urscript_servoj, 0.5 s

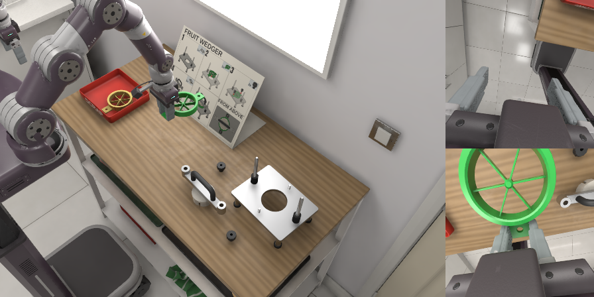R joints 0 48 0 109 0 23 3, 458 -191 1121, 0 0 -100, -6 -100 0, 29. L joints 50 8 40 116 0 15 -49, 239 398 1155, 0 1 -100, 0 -100 -1, 94. Torso joints 970. Base. Camera -91 -1000 2129, 44 44 -78, 71 -70 0
servoj([0.0076, 0.8393, -0.0066, 1.9071, 0.0083, 0.4047, 0.0485]) # right
rq_move(176) # right
servoj([0.8663, 0.1474, 0.6974, 2.0218, -0.0040, 0.2652, -0.8635]) # left
rq_move(0) # left
set_torso([0.970])
set_base([0.000, 0.000, 0.0000])

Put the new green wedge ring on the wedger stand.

servoj([0.0422, 0.8181, -0.0386, 1.8655, -0.0057, 0.4934, 0.0355]) # right
rq_move(252) # right
servoj([0.8660, 0.1467, 0.6977, 2.0224, -0.0057, 0.2645, -0.8617]) # left
